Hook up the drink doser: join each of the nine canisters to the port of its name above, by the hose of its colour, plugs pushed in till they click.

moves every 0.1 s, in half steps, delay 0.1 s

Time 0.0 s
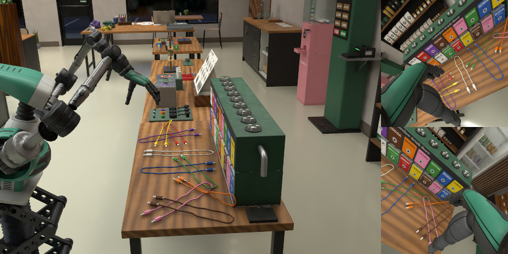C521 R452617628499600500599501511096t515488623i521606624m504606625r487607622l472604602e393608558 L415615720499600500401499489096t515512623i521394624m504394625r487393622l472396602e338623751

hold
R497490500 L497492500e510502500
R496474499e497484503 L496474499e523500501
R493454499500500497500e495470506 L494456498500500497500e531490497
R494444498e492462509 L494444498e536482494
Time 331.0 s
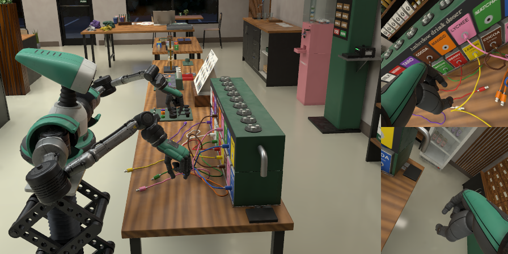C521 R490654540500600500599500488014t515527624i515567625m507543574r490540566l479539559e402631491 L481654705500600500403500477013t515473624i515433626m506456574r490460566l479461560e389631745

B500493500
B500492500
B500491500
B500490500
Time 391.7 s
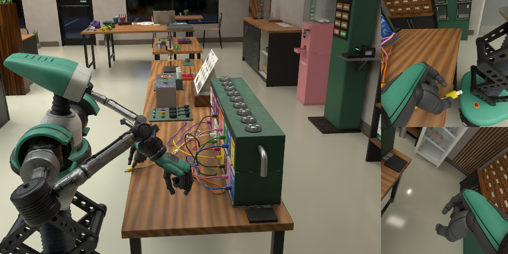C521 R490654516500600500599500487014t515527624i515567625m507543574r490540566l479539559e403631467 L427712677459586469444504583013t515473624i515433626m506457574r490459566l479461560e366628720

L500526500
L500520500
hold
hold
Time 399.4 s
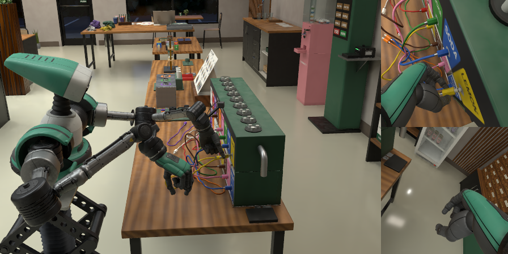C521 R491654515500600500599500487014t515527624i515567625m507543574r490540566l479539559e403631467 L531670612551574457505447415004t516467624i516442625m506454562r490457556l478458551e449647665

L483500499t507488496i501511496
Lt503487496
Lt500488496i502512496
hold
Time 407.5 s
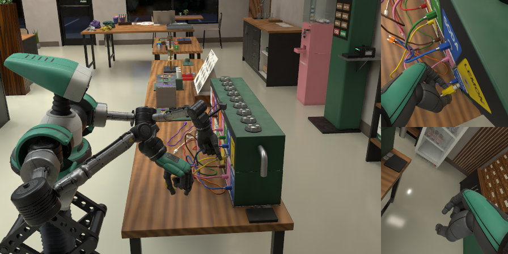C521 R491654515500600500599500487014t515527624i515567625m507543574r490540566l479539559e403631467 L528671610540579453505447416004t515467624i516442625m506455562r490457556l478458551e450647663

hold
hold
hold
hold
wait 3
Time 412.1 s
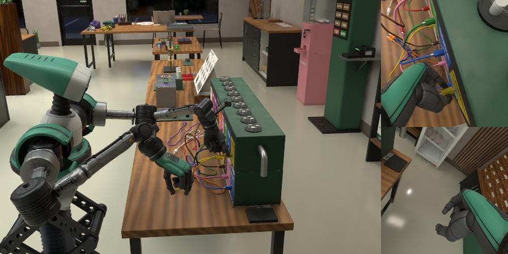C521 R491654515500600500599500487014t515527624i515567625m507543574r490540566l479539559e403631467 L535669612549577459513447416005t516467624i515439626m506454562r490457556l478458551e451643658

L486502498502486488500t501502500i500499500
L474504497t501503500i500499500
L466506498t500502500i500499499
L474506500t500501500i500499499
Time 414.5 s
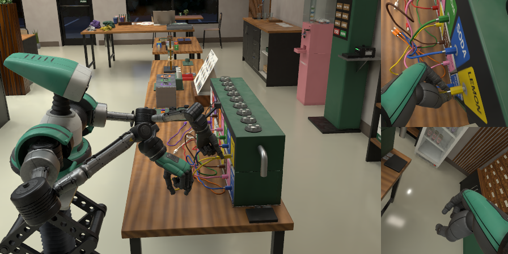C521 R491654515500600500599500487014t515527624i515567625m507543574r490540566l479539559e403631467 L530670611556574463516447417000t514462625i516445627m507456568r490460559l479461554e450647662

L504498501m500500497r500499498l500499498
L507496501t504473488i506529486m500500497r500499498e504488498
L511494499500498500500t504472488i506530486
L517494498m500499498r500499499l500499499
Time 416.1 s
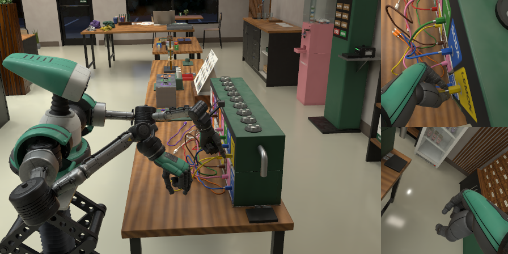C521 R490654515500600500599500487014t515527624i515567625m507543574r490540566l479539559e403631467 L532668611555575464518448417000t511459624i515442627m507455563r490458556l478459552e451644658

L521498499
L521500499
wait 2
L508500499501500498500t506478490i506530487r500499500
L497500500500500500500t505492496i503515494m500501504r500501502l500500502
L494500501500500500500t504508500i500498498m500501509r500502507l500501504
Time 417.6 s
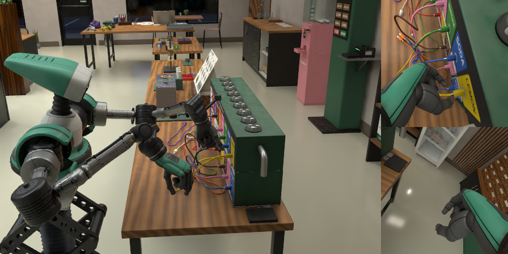C521 R491654515500600500599500487014t515527624i515567625m507543574r490540566l479539559e403631467 L527661615552577463515449415014t515474624i515433625m507456573r490460565l479461559e450643666

L440478562517550514500e473472586
L439480577520558517500e460448605
L440484585521560515500e449438606
L442484589523562514500e438440599
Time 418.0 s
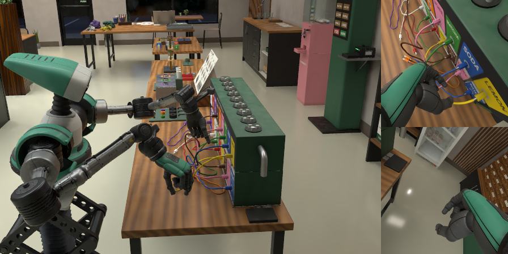C521 R491654515500600500599500487014t515527624i515567625m507543574r490540566l479539559e403631467 L512657630528587458484461409013t515473624i515433626m507456574r490460566l479461559e442635686

L442486589524562512500e433460587
L443490591525562510500e432480576
L446492590526562506500
L447494589527562505500
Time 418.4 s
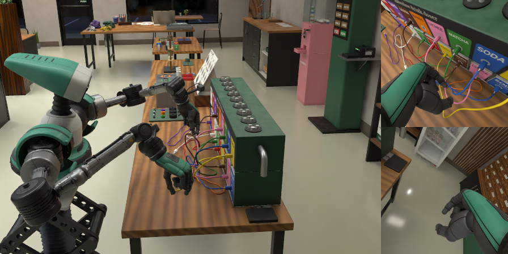C521 R490654515500600500599500487014t515527624i515567625m507543574r490540566l479539559e403631467 L500655649505594467448474418013t515473624i515433626m507456574r490460566l479461559e428630702

L448492587527562502500
L450494586527562499500
L451494584525562495500
L455496577525560492500
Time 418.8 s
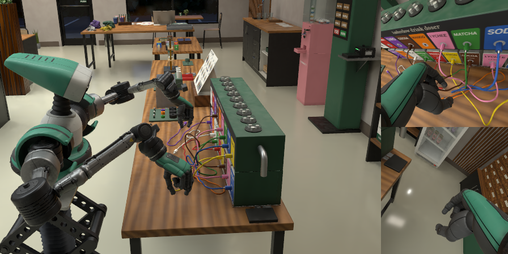C521 R491654515500600500599500487014t515527624i515567625m507543574r490540566l479539559e403631467 L491654665496598482421486440013t515473624i515433626m507456574r490460566l479461559e410630714

L459496568523556491500
L468498551519548493500
L477498538514538493500
L489498519509522495500
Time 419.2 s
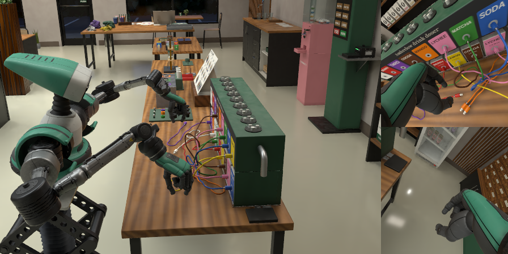C521 R490654516500600500599500487014t515527624i515567625m507543574r490540566l479539559e403631467 L483654679499600499403498474013t515473624i515433626m507456574r490460566l479461559e394631720

hold
hold
hold
hold
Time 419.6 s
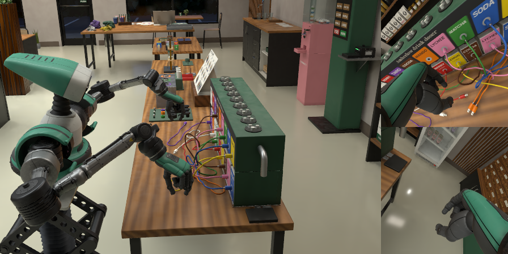C521 R491654515500600500599500487014t515527624i515567625m507543574r490540566l479539559e403631467 L483654680500600501403500478013t515473624i515433626m507456574r490460566l479461559e392631720

B500501500
B500505500
B500510501
B500517501
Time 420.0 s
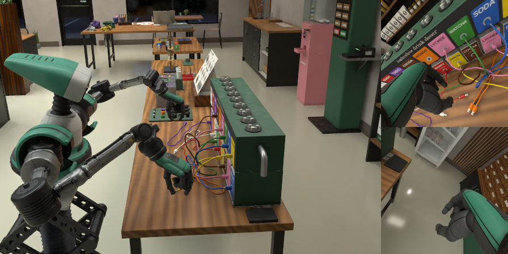C521 R491654517500600500599500487014t515527624i515567625m507543574r490540566l479539559e403631468 L483654681500600501403500477013t515473624i515433626m507456574r490460566l479461559e392631722

B501522502
B501528502
L499502504 B501533502
B500539502
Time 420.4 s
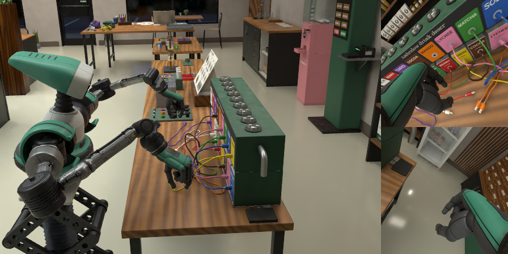C521 R491654528500600500599500488014t515527624i515567625m507543574r490540566l479539559e404631479 L482654692500600501403500477013t515473624i515433626m507456574r490460566l479461559e391631733

B501543503
B501547504
B501551504
B500556504
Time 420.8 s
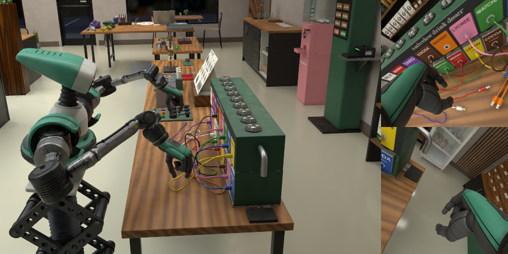C521 R491654548500600500599500489014t515527624i515567625m507543574r490540566l479539559e404631498 L480654712500600501403500476013t515473624i515433626m507456574r490460566l479461559e389631752

B501559504
B501562504
B501564504
B501567505
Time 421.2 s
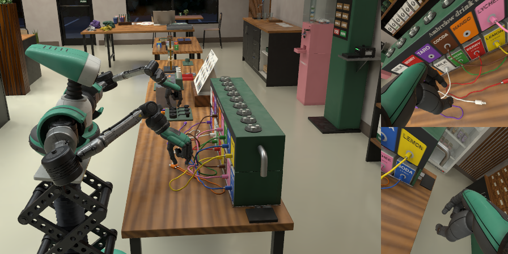C521 R490654574500600500599500490014t515527624i515567625m507543574r490540566l479539559e404631523 L478654738500600501403500475013t515473624i515433626m507456574r490460566l479461559e386631776

B501568505
B501570505
B501570505
B501570505
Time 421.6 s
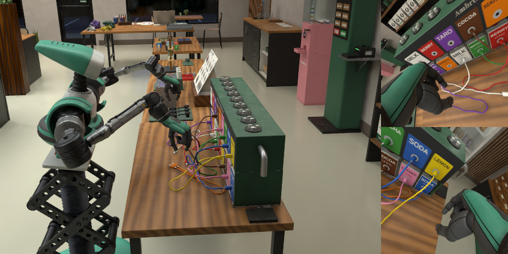C521 R490654604500600500600500491014t515527624i515567625m507543574r490540566l479539559e404631552 L475654768500600501404500473013t515473624i515433626m507456574r490460566l479461559e383631805

B501570505
B501570505
B501568505
B501566505
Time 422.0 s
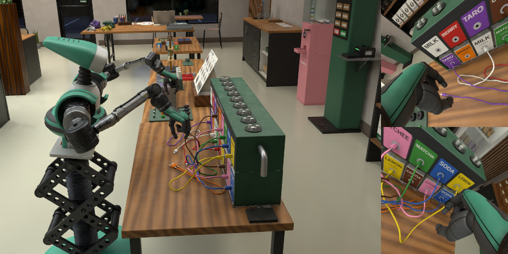C521 R489654634500600500600500493014t515527624i515567625m507543574r490540566l479539559e404631580 L472654798500600501404500472013t515473624i515433626m507456574r490460566l479461559e379631833

B501564504
B501561504
B501558504
B501555504
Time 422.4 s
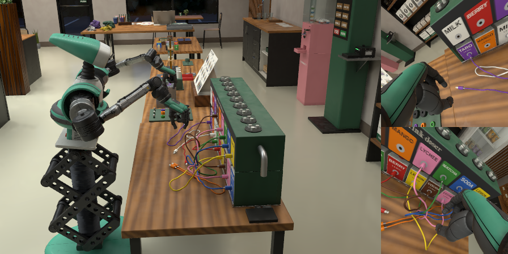C521 R487654661500600500600500494014t515527624i515567625m507543574r490540566l479539559e403631606 L468654824500600501404500471013t515473624i515433626m507456574r490460566l479461559e375631858

B501551503
B501546503
B501542503
B501537503
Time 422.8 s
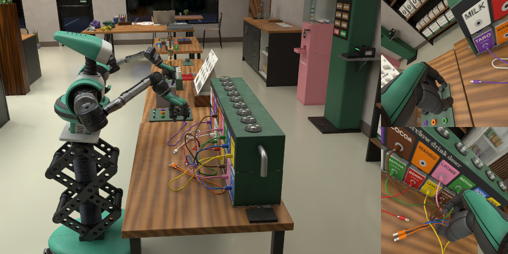C521 R486654681500600500600500495014t515527624i515567625m507543574r490540566l479539559e403631625 L466654844500600501405500470013t515473624i515433626m507456574r490460566l479461559e372631877

B500532502
B500526502
B500521502
B501515501
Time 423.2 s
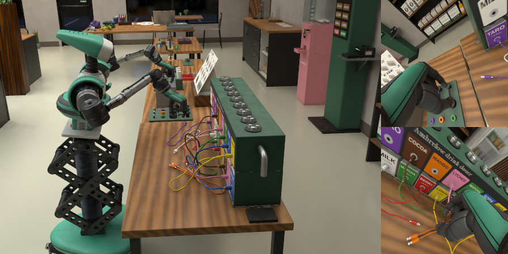C521 R485654694500600500600500496014t515527624i515567625m507543574r490540566l479539559e402631637 L464654857500600501405500469013t515473624i515433626m507456574r490460566l479461559e370631889

B500509501
hold
hold
hold
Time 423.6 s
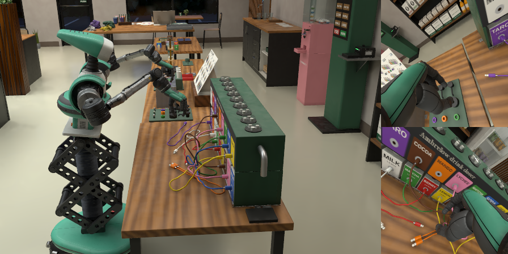C521 R485654696500600500600500496014t515527624i515567625m507543574r490540566l479539559e402631639 L463654858500600501405500469013t515473624i515433626m507456574r490460566l479461559e369631891

hold
hold
R500500500500498500500
R499500492507488501500
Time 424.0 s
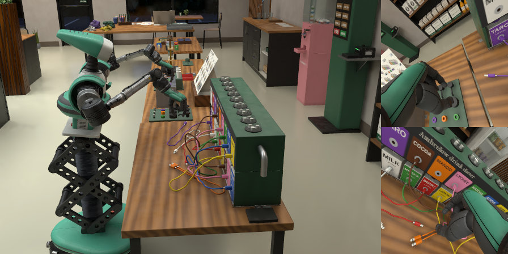C521 R485654695500600500600500496014t515527624i515567625m507543574r490540566l479539559e402631639 L463654858500600501405500469013t515473624i515433626m507456574r490460566l479461559e369631891

R498504477516478500500t500502500i500498500
R498526465523466501500t500504500i501496500
R497556453527456502500t500504500
R498586449530450504500t499504500i500496500
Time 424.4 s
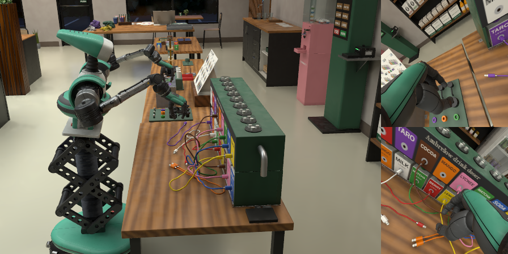C521 R484659690497599513598500518009t515530624i516564625m507543574r490540566l479539559e391631636 L463654858500600501405500469013t515473624i515433626m507456574r490460566l479461559e369631891

R499606448532450506500t500504500i500496500
R498616452529454509500t500504500
R498618459526456509500t500504500i500496500
R496616471522460511500t500504500i501496500
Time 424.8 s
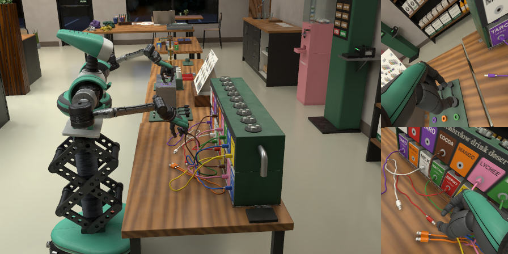C521 R483681681485594531587498549003t515534624i516560625m507543574r490540566l479539559e389633636 L463654858500600501405500469013t515473624i515433626m507456574r490460566l479461559e369631891

R494612479519466511500t500504500i501496500
R491596490514474509500t500504500i501496500
R491576498509482505500t500504500i500496500
R494544501505490504500t500504500i500496500
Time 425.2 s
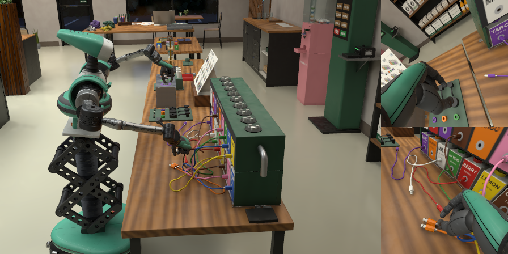C521 R482700679473589537577497564000t515539624i517555625m506543574r490540566l479539559e398637638 L464654858500600501405500469013t515473624i515433626m507456574r490460566l479461559e369631891

R497516500502496501500t500504500i500496500
Rt500505500i501496500
Rt500505500i501495499
Rt500506500i501494499
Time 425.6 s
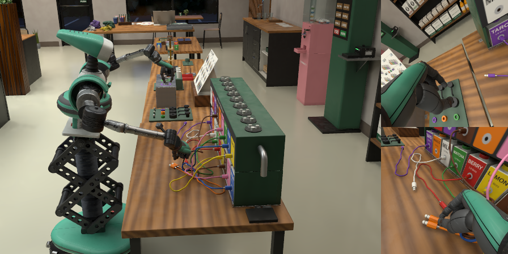C521 R481702679472588537575496565000t515541625i517553626m506543574r490540566l479539559e399638638 L463654858500600501405500469013t515473624i515433626m507456574r490460566l479461559e369631891

Rt500495499i499504499
Rt500489499i498510500
Rt500484499i498516500
Rt500486499i499513500r501500501
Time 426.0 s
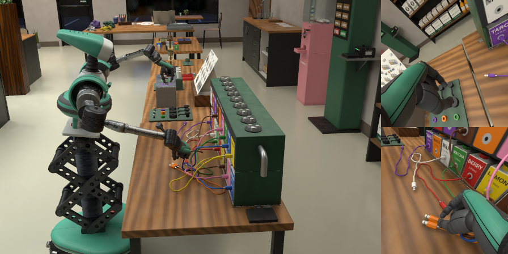C521 R481702679472588537576496565005t515533625i515561626m506543574r490540566l479539559e399638638 L463654858500600501405500469013t515473624i515433626m507456574r490460566l479461559e369631891

hold
Rm499500501
hold
hold
Rr499500500
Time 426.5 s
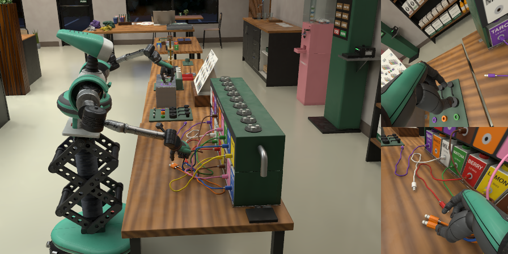C521 R481702679472588537576496565017t515525624i515568626m506544575r490540567l479539560e399638638 L463654858500600501405500469013t515473624i515433626m507456574r490460566l479461559e369631891

hold
R493512502m500500499
R481530507500496500500m501500499
R474548510499494502500
R478556508
R488550505502498501500
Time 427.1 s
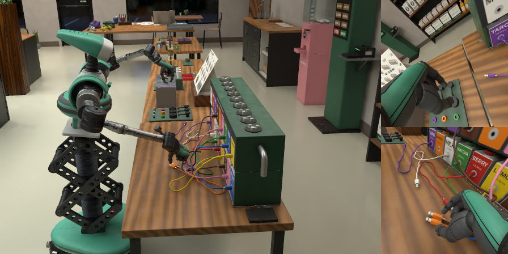C521 R478709680471589536574497567017t515525624i515568626m506544574r490540567l479539560e399639638 L463654858500600501405500469013t515473624i515433626m507456574r490460566l479461559e369631891

R496538502r500500499
R496534499i499502500
R496540499
R494542498t500504500i499500501
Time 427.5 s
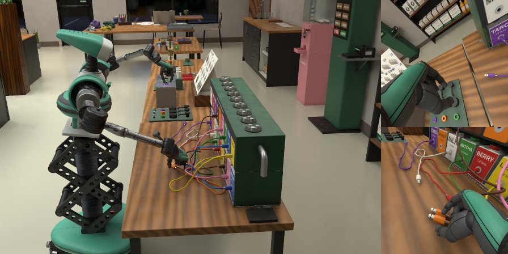C521 R478712681472588538574494567015t515525624i517565624m507544574r490540566l479539560e400640639 L463654859500600501405500469013t515473624i515433626m507456574r490460566l479461559e369631891

Ri498502502
Rt500504500i498504503
Rt498503500i499499501
Ri500496500
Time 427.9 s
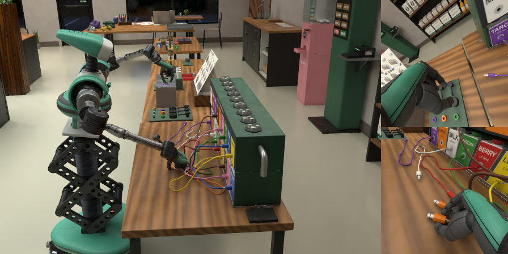C521 R477716680471588537574496567012t519528624i515565625m507544574r490540566l479539560e400640639 L463654858500600501405500469013t515473624i515433626m507456574r490460566l479461559e370631891

Rt496503500i500495500
R497514503t496504500i500494500
Ri501494500
Rt497505500i501494500
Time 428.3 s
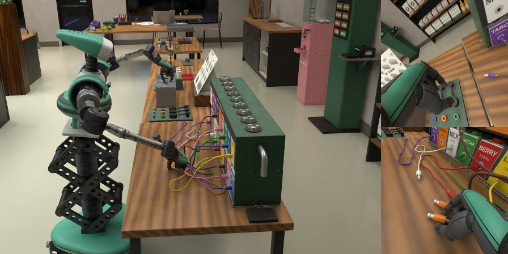C521 R477716680470588537574497567010t518527625i515560626m507544574r490540566l479539560e401640639 L463654858500600501405500469013t515473624i515433626m507456574r490460566l479461559e369631891

Rt497506500i501493500
Rt496501500i500497500
Rt498514496i502486495m500500499r500500499l500500499
Rt499527491i505474488m500500497r500500497l500500497
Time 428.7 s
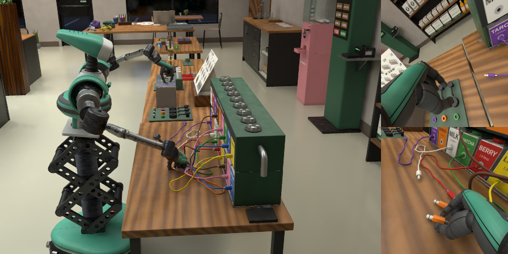C521 R477716680470588536574497567008t518528625i516557627m507544574r490540566l479539560e401640639 L463654858500600501405500469013t515473624i515433626m507456574r490460566l479461559e369631891

Rt501536486i507467483
Rt500535486m500500497r500500497
Rm500500497r500500497l501500498
Rm500500497l501501498
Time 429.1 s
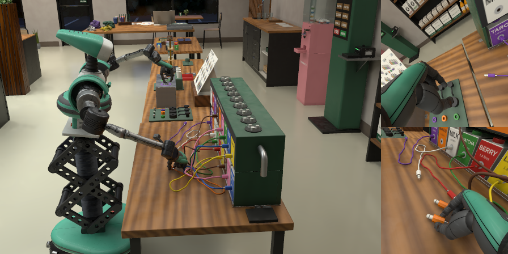C521 R477716680470588536574497568005t519529625i516554626m507544570r490540562l479540556e401640639 L463654858500600501405500469013t515473624i515433626m507456574r490460566l479461559e369631891

Rm500500497r500500497l501501498
Rt500535486m500500497r500500497l500500498
hold
Rm500500497r500501497l500500498
hold
Ri507468483m500500497l500501498
hold
Rm500501498r500501499l500501499
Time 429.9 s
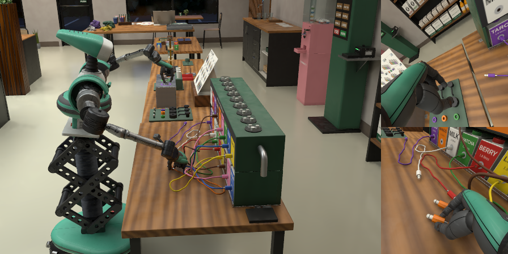C521 R477716680470588536574497568005t519529625i516554626m507544563r490541557l478541552e401640639 L463654858500600501405500469013t515473624i515433626m507456574r490460566l479461559e369631891

R496510505
R491490505
R479468503r499502499
R455446501t500532488i506470485
R428438500t499524492i504477490l500501499
